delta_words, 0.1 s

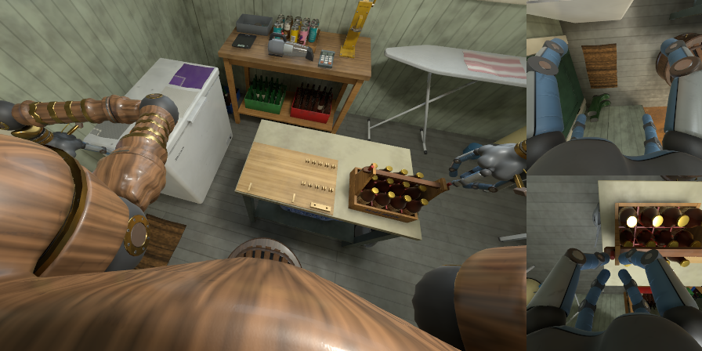R 742 590 291, 1 100 3, -50 -2 86, 30, tips 0 -25 179, 24 0 179, 0 25 179, -24 0 179. L -740 648 382, 0 100 -1, 90 0 44, 195, tips 0 110 179, 110 0 179, 0 -110 179, -110 0 179. Base. Camera 884, 0 89 46, 100 0 0

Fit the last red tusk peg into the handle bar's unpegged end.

R left 20 up 40 near 16 tipaway 0 close 1t500500499i500500500m500500500r500500500 L right 0 B500500500
